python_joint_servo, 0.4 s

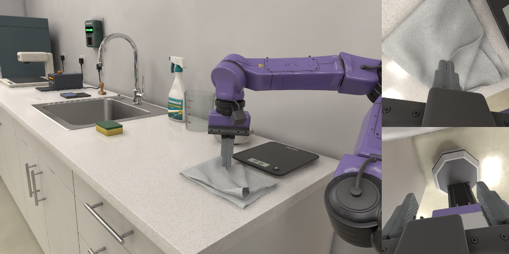R joints 132 7 95 82 84 130 -145, 353 63 1061, 0 0 -100, 0 -100 0, 94. L joints 129 3 -115 121 78 -105 -56, 81 551 961, 0 0 -100, 68 -73 0, 0. Torso joints 563. Camera -431 117 1238, 64 71 -28, 75 -66 3
right.servo_j([2.297, 0.121, 1.655, 1.433, 1.462, 2.268, -2.529])
right.gripper.move(0.094)
left.servo_j([2.257, 0.044, -2.013, 2.115, 1.370, -1.826, -0.972])
left.gripper.move(0.000)
torso.move(0.563)

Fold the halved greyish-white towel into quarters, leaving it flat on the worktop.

right.servo_j([2.296, 0.122, 1.655, 1.434, 1.462, 2.267, -2.529])
left.servo_j([2.252, 0.036, -2.015, 2.115, 1.366, -1.830, -0.963])
